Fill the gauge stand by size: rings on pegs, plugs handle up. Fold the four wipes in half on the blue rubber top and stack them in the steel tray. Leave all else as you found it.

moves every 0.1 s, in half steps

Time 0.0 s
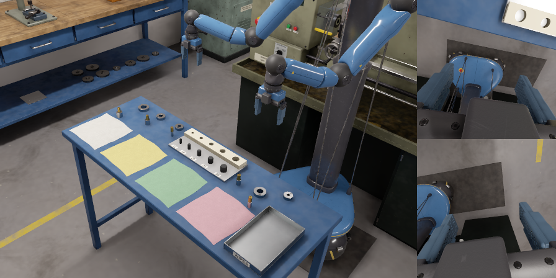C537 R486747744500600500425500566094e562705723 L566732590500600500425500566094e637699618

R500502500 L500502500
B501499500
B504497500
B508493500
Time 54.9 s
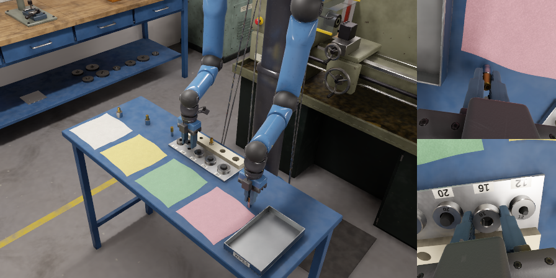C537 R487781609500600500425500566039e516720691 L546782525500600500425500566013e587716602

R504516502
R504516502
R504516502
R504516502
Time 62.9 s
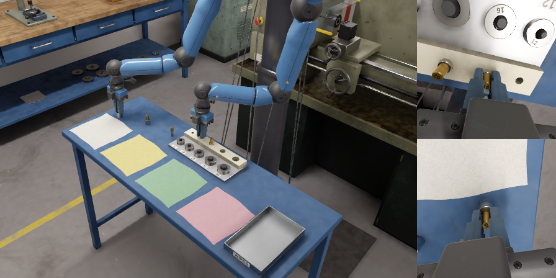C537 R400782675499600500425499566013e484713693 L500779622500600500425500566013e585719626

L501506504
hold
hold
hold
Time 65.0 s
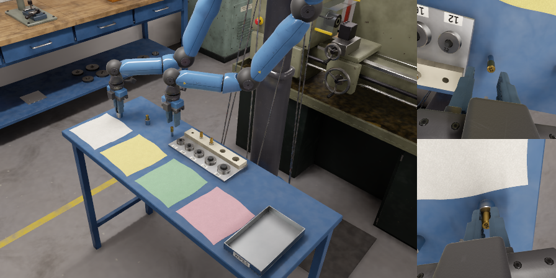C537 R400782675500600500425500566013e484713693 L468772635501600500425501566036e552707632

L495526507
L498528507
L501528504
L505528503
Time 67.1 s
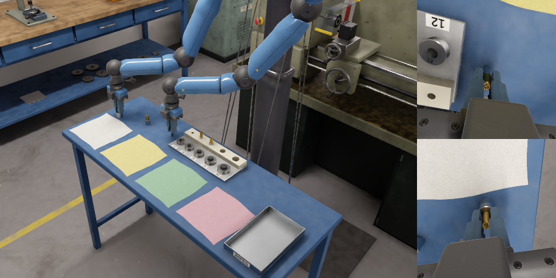C537 R400782675500600500425500566013e484713693 L466782636500600500425500566013e549705632

hold
L504500502
hold
L504498502
L504490502
L504478502
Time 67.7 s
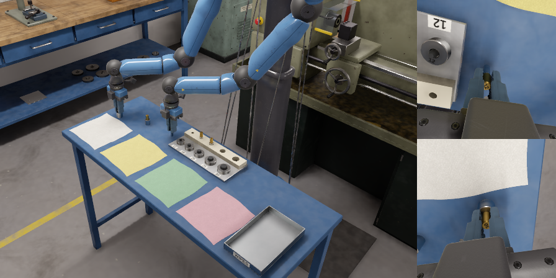C537 R400782675500600500425500566013e484713693 L466780635500600500425500566013e549705632

L503460503
L505448503
L517444501
L531448496
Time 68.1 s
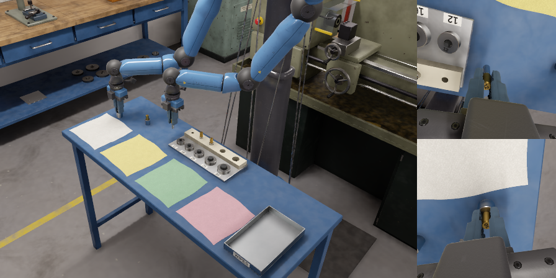C537 R400782675500600500425500566013e484713693 L469769635500600500425500566013e552707632

L555468490
L575490485
L578502485
L569506488
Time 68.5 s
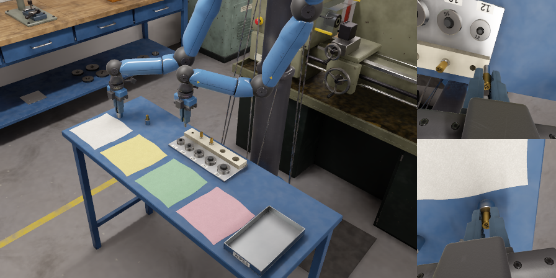C537 R400782675499600500425500566013e484713693 L484766632500600500425500566013e566714629

L549506492
L530504498
hold
hold
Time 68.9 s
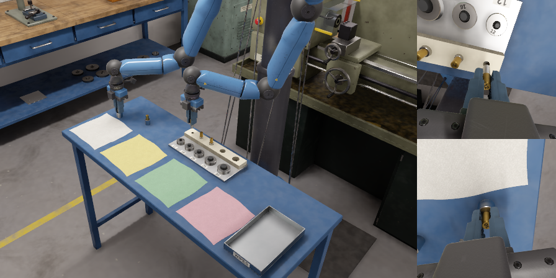C537 R400782675500600500425500566013e484713693 L489766630500600500425500566013e573717629

hold
L503502503
hold
L504504505
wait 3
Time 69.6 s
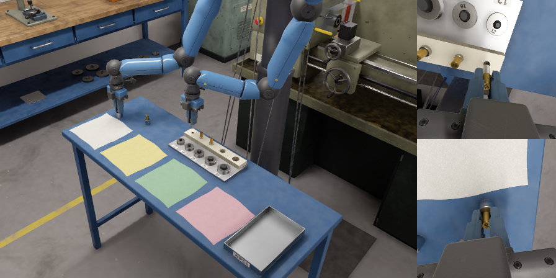C537 R400782675500600500425500566013e484713693 L489767631500600500425500566013e573717629

L504508507
L505516509
L506520510
L506522510
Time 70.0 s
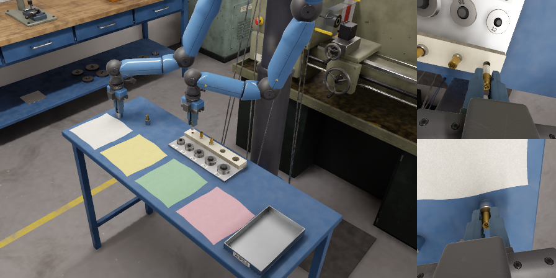C537 R400782675500600500425500566013e484713693 L490770632500600500425500566013e574717629

L505520509
L502516506
L503512503
L503512503
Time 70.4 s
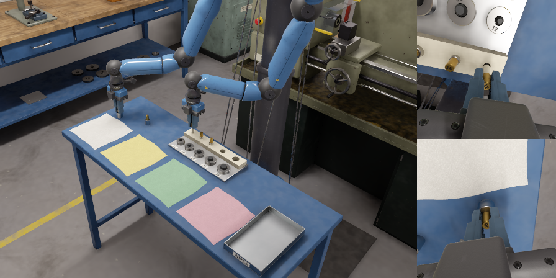C537 R400782675500600500425500566013e484713693 L490773632500600500425500566013e575717629

L501514504
L501514504
L503512503
L503514503
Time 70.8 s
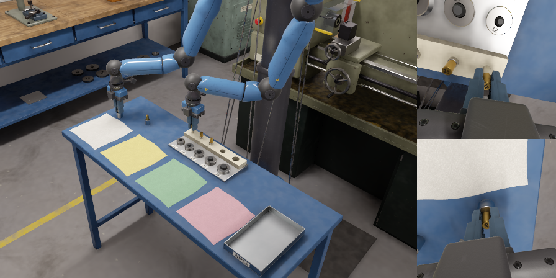C537 R400782675500600500425500566013e484713693 L490775632500600500425500566013e575717629

L503518503
L503518503
L503518503
L503516503
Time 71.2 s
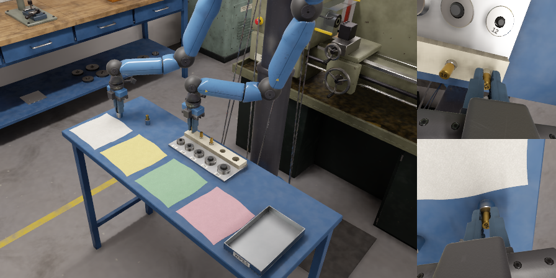C537 R400782675499600500425500566013e484713693 L490778632500600500425500566013e575717629

L503512503
L503510503500500500523
hold
L503506503
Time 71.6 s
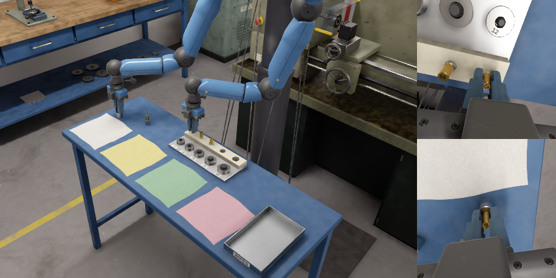C537 R400782675499600500425500566013e484713693 L490779632500600500425500566021e575717629

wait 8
L501500504
hold
hold
hold
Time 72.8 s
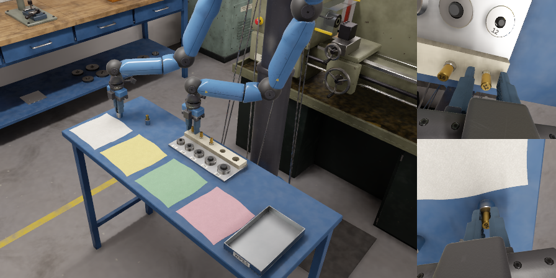C537 R400782675500600500425500566013e484713693 L490779632500600500425500566036e575717629

R501492504 L501494504
R501480504 L503482503
R503462503 L503464503
R504444502 L504450502
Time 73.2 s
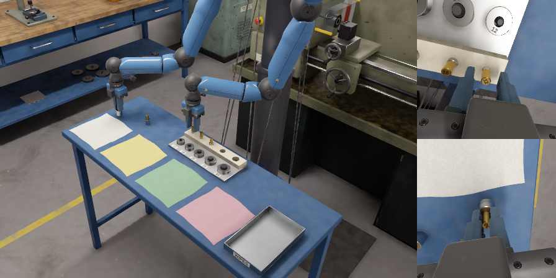C537 R400777675499600500425499566013e485714693 L490774632500600500425500566036e575717629

R504436502 L508444493
R507438499 L517448480
R521446490 L531466457
R538456477 L543486436
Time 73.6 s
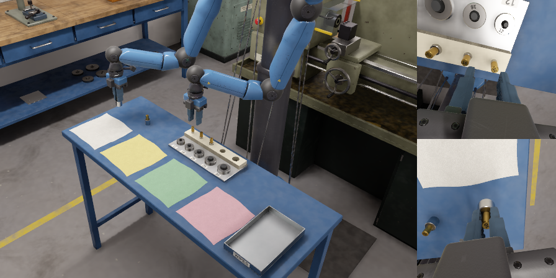C537 R402764674499600500425499566013e486714692 L494763627500600500425500566036e578718627

R556474464 L549496425
R568492456 L553498424
R574502454 L553500424
R574504454 L552502423
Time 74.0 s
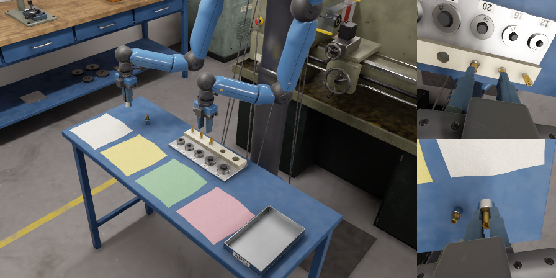C537 R416760664499600500425499566013e497718691 L505762609500600501425499566036e587720625

R574506454 L551502424
R573506453 L551500424
R573504453 L551500421
R574504454 L551500421497500500500
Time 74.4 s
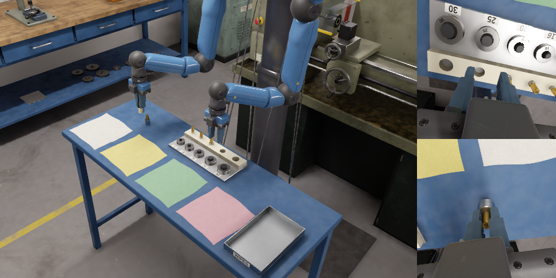C537 R432761653499600500425499566013e508720693 L516761591500600501425499566036e594720624

R574504454 L551500421
R573504453 L552500423
R573504453 L552502423
R574504454 L551502421
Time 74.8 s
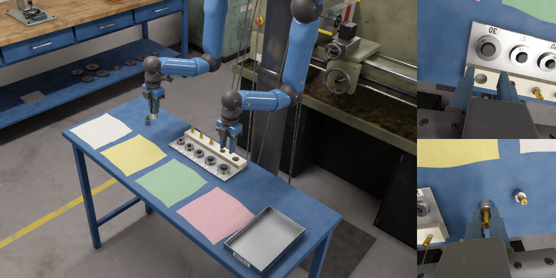C537 R448762642499600500425499566013e516720696 L527761573500600500425500567036e596720624

R573504453 L549500420
R573504453 L551500418
R574504451 L551500418
R574506451 L552500420
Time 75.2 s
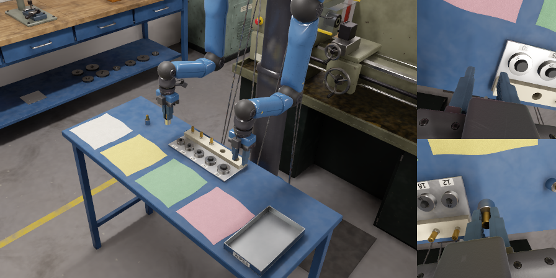C537 R464762631499600500425499566013e519720698 L538760555500600500425500567036e594720620

R574504451 L552500420
R574504451 L551500418
R574504451 L551500418
R573504450 L551500418
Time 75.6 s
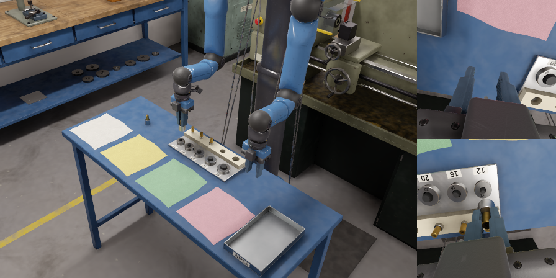C537 R481763621499600500425499566013e518720698 L550760537500600500425500567036e591719612

R574504448 L551500421
R576504450 L551498424
R576504450 L546498434
R576502450 L538498446
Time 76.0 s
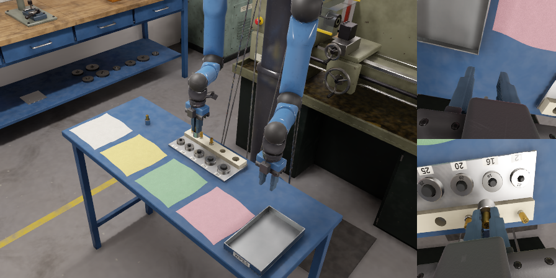C537 R497763610499600500425499566013e517720692 L560760520500600500425500567036e590716600

R574502448 L525500465
R576502450 L517500480
R574502451 L509500492
R574502451
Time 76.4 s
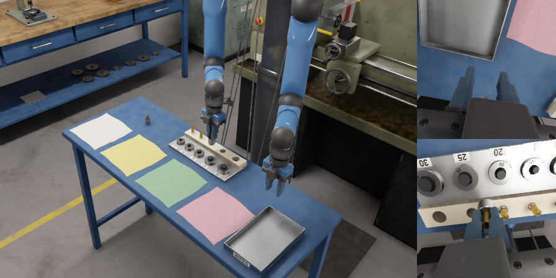C537 R513764599499600500425499566013e518719683 L564759514500600500425500567036e591715596

R576502450
R574502451
R567502458
R556502464
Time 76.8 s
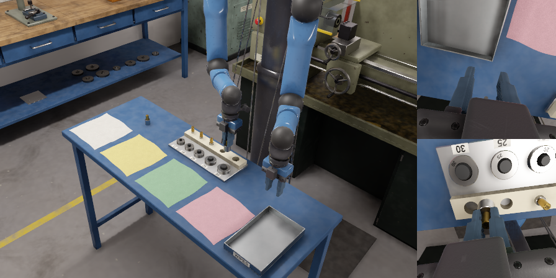C537 R528764588499600500425499566013e522716672 L564759515500600500425500566036e591715596

R540500476
R524500487
R513500497
hold
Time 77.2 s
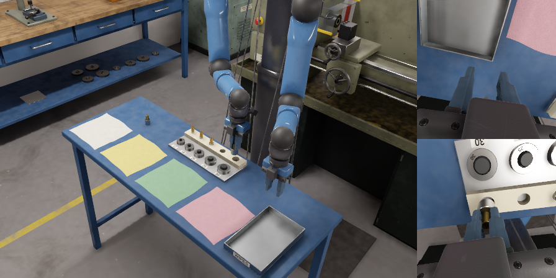C537 R534764584499600500425500566013e524715668 L564759515500600500425500566036e591715596

hold
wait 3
L504502502
hold
hold
